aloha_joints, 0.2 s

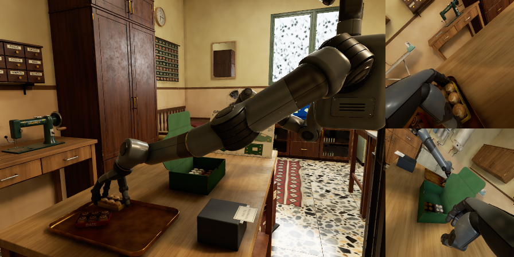R joints 7 28 11 115 67 -90 -42, 515 -275 170, 9 14 -99, 52 84 17, 28, tips 17 24 124, 26 69 125, 6 69 124, -15 69 121. L joints 48 35 -54 51 42 -38 34, 750 285 22, 2 1 -100, -100 -1 -2, 96, tips 17 13 122, 29 -102 125, 6 -107 124, -17 -99 122. Torso joints 693. Camera 149 899 400, 42 -89 -15, -91 -42 -1
[0.831, 0.606, -0.943, 0.888, 0.733, -0.663, 0.586, 1.00, 0.017, 0.013, 0.122, 0.029, -0.102, 0.125, 0.006, -0.107, 0.124, -0.017, -0.099, 0.122, 0.115, 0.485, 0.191, 2.006, 1.167, -1.579, -0.731, 0.29, 0.017, 0.024, 0.124, 0.026, 0.069, 0.125, 0.006, 0.069, 0.124, -0.015, 0.069, 0.121, 0.693]

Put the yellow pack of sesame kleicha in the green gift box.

[0.830, 0.611, -0.941, 0.899, 0.731, -0.670, 0.588, 0.90, 0.018, 0.007, 0.125, 0.028, -0.096, 0.126, 0.006, -0.106, 0.124, -0.017, -0.098, 0.122, 0.114, 0.485, 0.191, 2.006, 1.167, -1.579, -0.731, 0.30, 0.017, 0.024, 0.124, 0.026, 0.070, 0.124, 0.006, 0.070, 0.125, -0.015, 0.069, 0.121, 0.693]
